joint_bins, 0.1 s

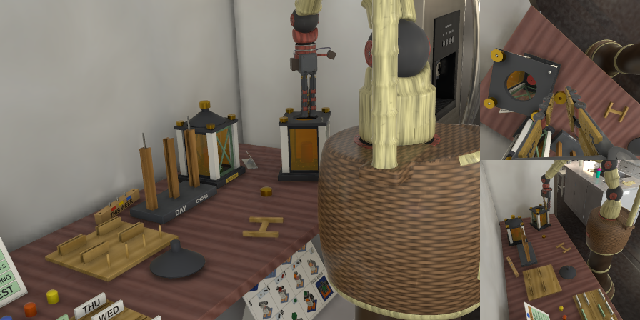R joints 40 22 32 83 1 42 -85, 497 -383 251, 0 1 -100, -71 71 0, 25. Torso joints 425. Base. Camera -476 1175 697, 60 -74 -31, -79 -61 -7

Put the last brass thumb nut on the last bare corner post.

131 130 127 125 128 130 110 25 128 128 128 128
